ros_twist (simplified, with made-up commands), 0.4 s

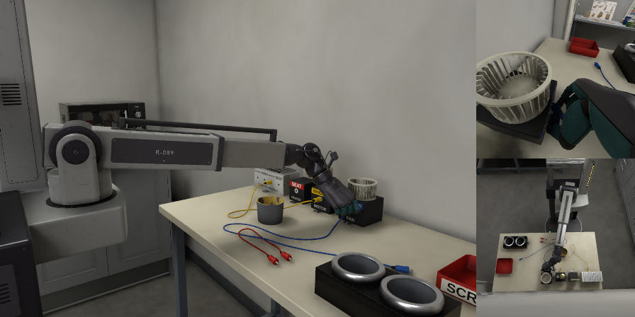R 788 -230 885, 47 8 -88, -11 -98 -14, 0, tips 17 37 102, 19 59 104, 7 32 69, -8 29 63, -17 31 56. Base. Camera -99 -909 1297, 55 81 -21, 83 -56 -1

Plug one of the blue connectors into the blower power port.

twist: {linear: {x: 0.022, y: 0.000, z: -0.004}, angular: {x: -0.01, y: 0.02, z: -0.07}}
gripper: {position: 0.000}
thumb: {thumb_x: 0.000, thumb_y: 0.000, thumb_z: 0.000}
index: {index_x: 0.000, index_y: 0.000, index_z: 0.000}
middle: {middle_x: 0.000, middle_y: 0.000, middle_z: 0.000}
ring: {ring_x: 0.000, ring_y: 0.000, ring_z: 0.000}
little: {little_x: 0.000, little_y: 0.000, little_z: 0.000}
cmd_vel: {linear: {x: 0.000, y: 0.000}, angular: {z: 0.000}}
